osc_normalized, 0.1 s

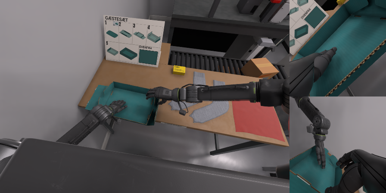R 426 8 930, 7 44 -89, 13 89 45, 56, tips 13 7 104, 17 75 105, 3 76 105, -10 77 102, -23 78 91. L 374 207 799, -8 1 -100, -99 15 8, 25, tips 47 -87 62, 22 -120 81, 4 -129 86, -15 -122 82, -34 -103 71. Base. Head 8 59. Camera 118 10 1474, 51 7 -86, 14 -99 0

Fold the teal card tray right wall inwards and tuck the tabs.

[-0.003, -0.058, -0.007, 0.024, 0.005, 0.000, -0.17, 0.000, 0.000, 0.000, -0.006, 0.004, 0.000, 0.000, 0.019, 0.000, 0.000, 0.022, 0.000, 0.000, -0.007, -0.001, 0.000, 0.000, 0.000, 0.000, 0.000, 0.000, 0.75, 0.000, 0.000, 0.000, 0.000, 0.000, 0.000, 0.000, 0.000, 0.000, 0.000, 0.000, 0.000, 0.000, 0.000, 0.000, 0.000, 0.000, 0.000, 0.000, 0.000]
